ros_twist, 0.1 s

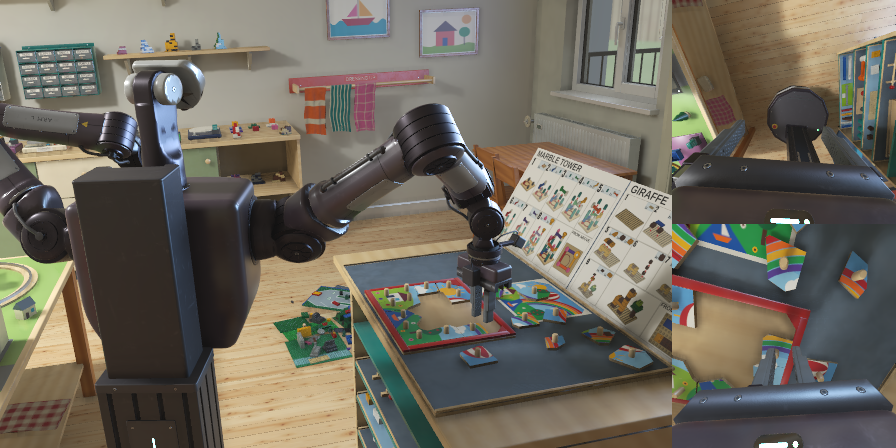R 199 -583 64, 0 0 -100, -82 -57 0, 24. L 282 139 205, 0 0 -100, 0 -100 0, 110. Base. Camera -983 -361 667, 95 6 -32, 5 -100 -4

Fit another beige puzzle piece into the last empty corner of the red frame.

right_twist: {linear: {x: -0.059, y: -0.227, z: 0.004}, angular: {x: 0.01, y: 0.00, z: 1.21}}
right_gripper: {position: 0.024}
left_twist: {linear: {x: 0.002, y: -0.006, z: 0.000}, angular: {x: 0.00, y: 0.00, z: 0.00}}
left_gripper: {position: 0.110}
cmd_vel: {linear: {x: 0.000, y: 0.000}, angular: {z: 0.00}}
